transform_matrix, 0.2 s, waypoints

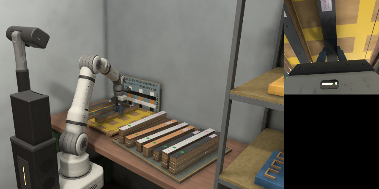R 558 126 60, -1 -1 -100, -10 -99 1, 34. Base. Camera -692 -918 694, 79 54 -30, 57 -82 2
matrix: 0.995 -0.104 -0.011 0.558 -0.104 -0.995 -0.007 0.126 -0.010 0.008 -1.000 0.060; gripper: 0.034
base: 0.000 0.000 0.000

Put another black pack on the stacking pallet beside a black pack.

matrix: 0.995 -0.103 -0.010 0.559 -0.103 -0.995 -0.005 0.127 -0.010 0.006 -1.000 0.058; gripper: 0.000
